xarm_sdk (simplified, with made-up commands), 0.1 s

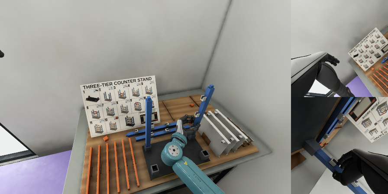R 432 -370 977, 4 -100 1, 100 4 -2, 14, tips 18 35 122, 25 64 124, 5 64 123. L 418 221 1355, 0 0 -100, -100 0 0, 96, tips 15 12 123, 21 -106 124, 4 -106 125. Base. Head -16 38. Camera 131 -24 1438, 76 -22 -61, -27 -96 0
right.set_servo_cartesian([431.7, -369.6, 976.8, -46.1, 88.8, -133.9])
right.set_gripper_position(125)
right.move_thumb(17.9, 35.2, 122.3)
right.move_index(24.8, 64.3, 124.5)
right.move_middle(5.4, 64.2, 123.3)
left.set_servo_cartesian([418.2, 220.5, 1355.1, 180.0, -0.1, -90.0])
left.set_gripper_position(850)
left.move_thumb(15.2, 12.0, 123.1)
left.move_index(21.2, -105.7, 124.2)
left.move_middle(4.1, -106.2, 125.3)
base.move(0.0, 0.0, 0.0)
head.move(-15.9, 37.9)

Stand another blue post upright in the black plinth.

right.set_servo_cartesian([431.7, -369.6, 972.0, -48.8, 88.9, -136.6])
right.set_gripper_position(0)
right.move_thumb(19.2, 56.8, 112.6)
right.move_index(22.5, 52.3, 120.7)
right.move_middle(5.2, 53.4, 118.5)
left.set_servo_cartesian([417.8, 220.7, 1355.3, 180.0, -0.1, -90.0])
base.move(0.0, -0.3, 0.0)
